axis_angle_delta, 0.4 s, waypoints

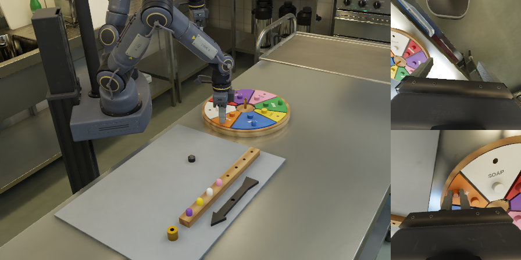R 426 -284 891, 0 0 -100, 37 93 0, 17. L 414 114 1077, 0 0 -100, 0 100 0, 110. Base. Camera 147 -1597 1666, 11 85 -52, 98 -17 -6

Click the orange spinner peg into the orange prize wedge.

right position: 0.0 0.0 0.0; rotation: 0.08 0.17 -0.98 0.6; gripper: 3.2
left position: -0.1 -0.1 0.1; rotation: 0.46 -0.88 -0.12 0.1
base: 0.0 0.0 0.0
